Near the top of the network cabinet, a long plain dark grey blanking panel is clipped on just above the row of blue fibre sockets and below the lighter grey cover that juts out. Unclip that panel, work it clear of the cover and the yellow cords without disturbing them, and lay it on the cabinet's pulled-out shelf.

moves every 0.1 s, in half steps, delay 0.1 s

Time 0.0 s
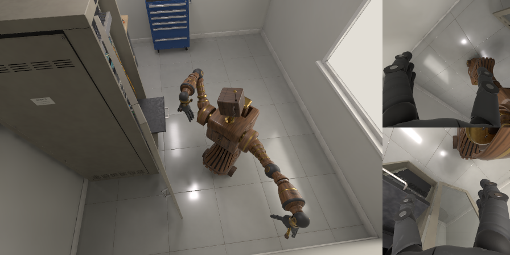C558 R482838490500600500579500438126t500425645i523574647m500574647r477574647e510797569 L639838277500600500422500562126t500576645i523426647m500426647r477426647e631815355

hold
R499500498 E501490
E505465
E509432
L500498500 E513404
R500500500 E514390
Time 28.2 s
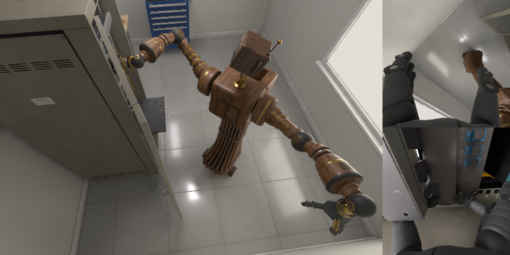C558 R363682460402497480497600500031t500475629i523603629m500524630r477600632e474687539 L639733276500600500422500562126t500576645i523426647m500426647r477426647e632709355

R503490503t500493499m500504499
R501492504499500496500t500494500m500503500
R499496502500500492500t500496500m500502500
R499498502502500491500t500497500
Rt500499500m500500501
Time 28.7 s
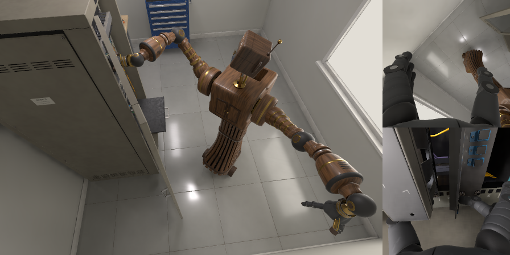C558 R363680460402500480500600501045t500467629i523603629m500530630r477599632e475686538 L640733276500600500422500562126t500576645i523426647m500426647r477426647e632709355

hold
Rt500501500m500499500
Rm500498500
Rt500502500
R503502503t500502500
R503506503t500502500
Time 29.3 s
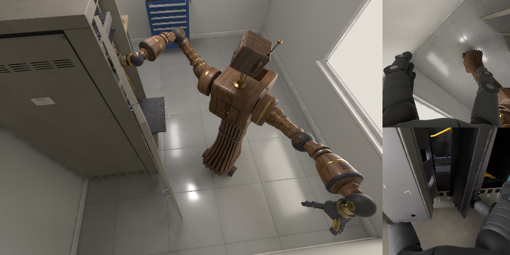C558 R363680460402501480501600501045t500467629i523603629m500529631r477599632e475685538 L640733276500600500422500562126t500576645i523426647m500426647r477426647e632709355

R503508503t500502500m500499500
R503508503t500502500
R501508502
R501508502
R501508502
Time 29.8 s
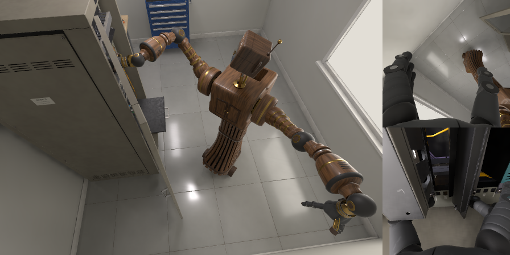C558 R364682461402501480501600501042t500469629i523603629m500529631r477599632e475686539 L640733276500600500422500562126t500576645i523426647m500426647r477426647e632709355

R501508502
R499510502
R499510502
R499508502
R497508503
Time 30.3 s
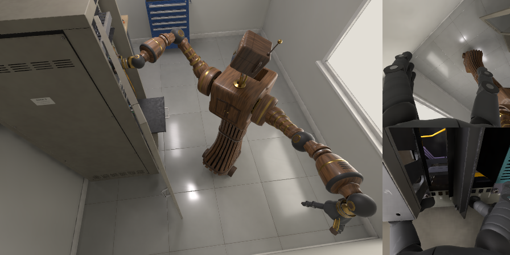C558 R363685461402501480501600501041t500470629i523603629m500529631r477599632e474688540 L640733276500600500422500562126t500576645i523426647m500426647r477426647e632709355

R497508503
R499508502
R499510502
R499510502m500501500
R499506502
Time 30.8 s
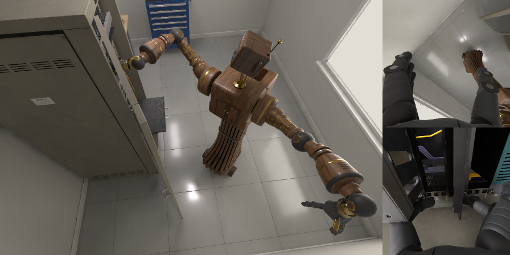C558 R363687460402501480501600501041t500470629i523603629m500528631r477599632e472689540 L640733276500600500422500562126t500576645i523426647m500426647r477426647e632709355

Rt500500501
hold
hold
R509502503
R523504506
R542502508t500500499
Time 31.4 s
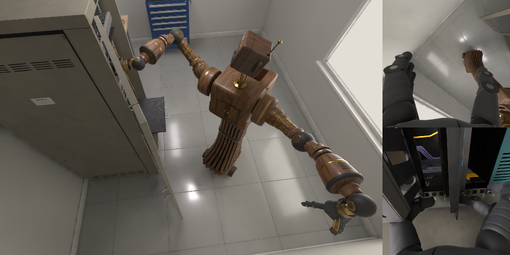C558 R364688460402501480501600501042t500469630i523603629m500529631r477599632e472689541 L640733276500600500422500562126t500576645i523426647m500426647r477426647e632709355

R562498511
R577496514
R585492518
R580484522
R568482523
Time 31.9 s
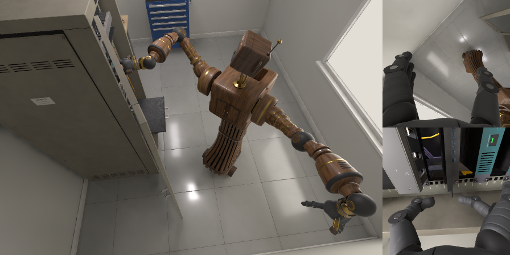C558 R381688464402501480501600501042t500470629i523603629m500529631r477599632e477693552 L640733277500600500422500562126t500576645i523426647m500426647r477426647e632709355

R539488518
hold
hold
L500500500
R502498499r500504496
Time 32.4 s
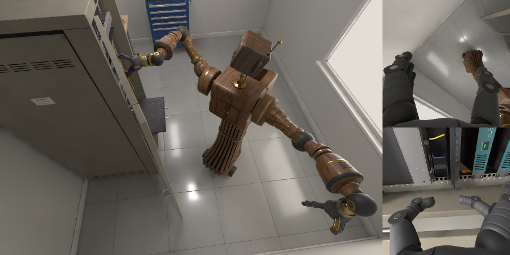C558 R390686467402501480501600501042t500470629i523603629m500529631r477599632e481694557 L640733277500600500422500562126t500576645i523426647m500426647r477426647e632709355

R502498501t500495506i500496504m500505506r500500499 L498498501
Rt500483514i500487510m500519514r500492506
R499500502t500466517i500478515m500534516r500482511
Rt500465511i500476514m500537509r500484509
Rr500486506
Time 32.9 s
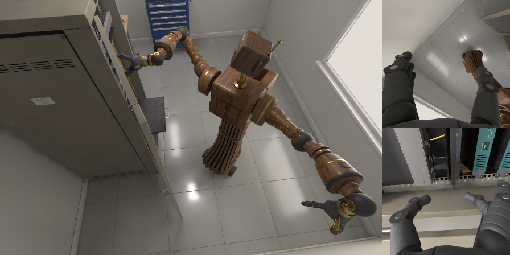C558 R390686467402501480501600501077t500454642i523591638m500549645r477589640e481695557 L639733276500600500422500562126t500576645i523426647m500426647r477426647e631709355

Rt500484499i500491504m500511499
R503500497r500497500 L504500501
Rt500495499m500501500r500500499
R499494504t500503499i500495500m500496500r500496499
R492466530499502502500t500511500i500487500m500488500r500488500
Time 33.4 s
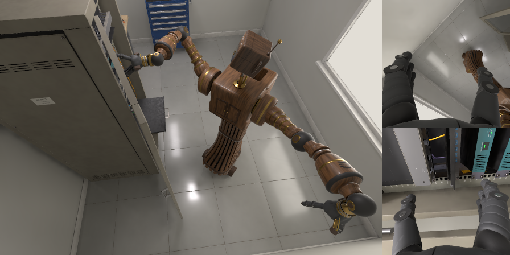C558 R390686467402501480501600501126t500425645i523575646m500574647r477574647e481694557 L640733276500600500422500562126t500576645i523426647m500426647r477426647e632709355

R488436556498504507500t500511500i500488500m500488500r500489500
R489426572498504509500t500510500i500489500m500489500r500489500
R490430578498504509500t500507500i500489500m500489500r500489500
R490434578498504507500t500506500i500489500m500489500r500489500
R490438576500504506500t500506499i500489500m500489500r500489500
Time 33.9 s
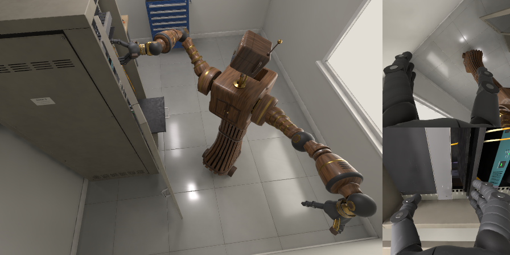C558 R388671481402495483495600500101t500438646i523558647m500557647r477558647e481701564 L640733277500600500422500562126t500576645i523426647m500426647r477426647e632709355

R492442576500504506500t500507499i500489500m500489500r500489500
R494446577498504507500t500508499i500489500m500489500r500489500
R493452581498504507500t500509500i500489500m500489500r500489500
R494456583500504506500t500509500i500488500m500488500r500488500
R495462585500504506500t500510500i500488500m500488500r500488500
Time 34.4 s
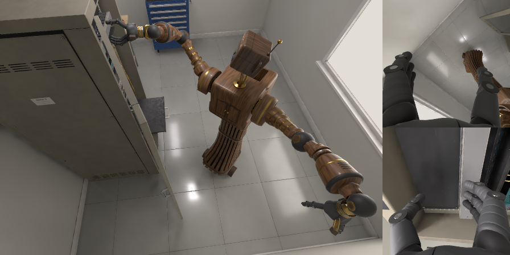C558 R385655503402490486490599499075t500448645i523541647m500541647r477541647e480711571 L640733276500600500422500562126t500576645i523426647m500426647r477426647e632709355

R497466578497504505500t500510500i500488500m500488500r500488500
R497480547t500510500i500493500m500494500r500493500
Rt500511500i500494500m500494500r500494500
Rt500512500i500496500m500496500r500496500
Rt500512500
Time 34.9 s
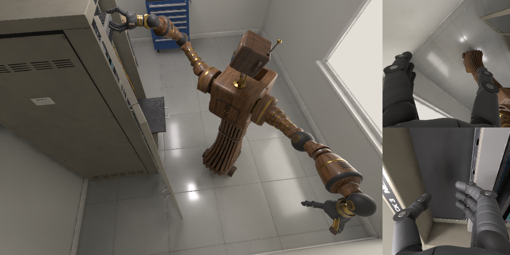C558 R384648519402486488486599498048t500461645i523527647m500527647r477527647e479716574 L639733276500600500422500562126t500576645i523426647m500426647r477426647e632709355

R501498504t500504499i500497499m500497499r500496499
R498500501t500514496i500492498m500492498r500491498
R497504497t500503499i500498499m500498499r500498499 L498502501e498506499
R499512496t500513497i500494499m500495499r500495499e500510500 L498510501e498512499
R500520500t500499501i500504501m500504501r500504501e500524500 L500522500e500522500
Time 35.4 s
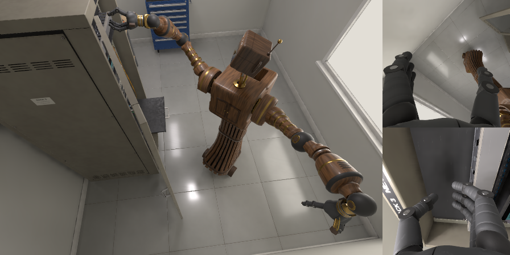C558 R384648519402486488486599498027t500476643i523520646m500520646r477519646e479716574 L640733277500600500422500562126t500576645i523426647m500426647r477426647e631710354

R503530503r500504501e500536500 L500532500e502530501
R503540503t500496502m500504501e494548502 L501542502e511524509
R501550502e485560500 L501550502e522516518
R501546502e489554499 L501544502e514524512
R499540502e496542501 L499538502e505534503
